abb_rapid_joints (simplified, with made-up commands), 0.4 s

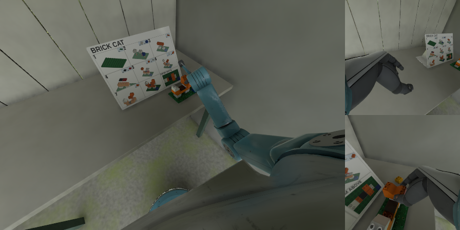R joints 32 16 -8 114 -16 -92 94, 604 -330 90, 63 15 -76, 22 -98 -1, 14, tips 17 26 124, 15 65 125, 7 45 63. L joints 64 110 -58 121 139 -32 8, 437 356 230, 7 -71 -70, -100 -9 -1, 34, tips 15 -13 124, 15 -80 125, 6 -44 74. Torso joints 195. Base. Camera 180 -30 488, 53 -25 -81, -43 -90 0
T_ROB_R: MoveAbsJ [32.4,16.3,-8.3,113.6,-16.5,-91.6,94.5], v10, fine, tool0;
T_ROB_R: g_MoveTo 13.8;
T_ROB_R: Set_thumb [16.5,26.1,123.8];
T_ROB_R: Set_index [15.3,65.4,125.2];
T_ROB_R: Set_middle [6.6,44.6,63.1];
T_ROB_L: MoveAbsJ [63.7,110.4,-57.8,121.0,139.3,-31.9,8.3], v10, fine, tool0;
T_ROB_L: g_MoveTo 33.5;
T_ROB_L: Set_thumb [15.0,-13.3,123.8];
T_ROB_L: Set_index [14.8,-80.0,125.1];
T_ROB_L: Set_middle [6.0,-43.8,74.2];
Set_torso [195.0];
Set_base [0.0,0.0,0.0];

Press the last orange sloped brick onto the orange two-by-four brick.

T_ROB_R: MoveAbsJ [32.9,15.9,-8.4,112.0,-16.0,-92.0,94.2], v20, fine, tool0;
T_ROB_R: g_MoveTo 0.2;
T_ROB_R: Set_thumb [19.5,64.8,106.7];
T_ROB_R: Set_index [22.9,26.8,106.3];
T_ROB_R: Set_middle [6.6,44.6,63.0];
T_ROB_L: MoveAbsJ [63.3,110.2,-57.1,120.9,138.9,-32.0,9.0], v10, fine, tool0;
T_ROB_L: g_MoveTo 33.9;
T_ROB_L: Set_thumb [15.3,-12.8,124.1];
T_ROB_L: Set_index [14.8,-80.7,125.1];
T_ROB_L: Set_middle [5.7,-43.9,73.7];
Set_torso [194.0];
Set_base [0.3,-0.2,0.0];
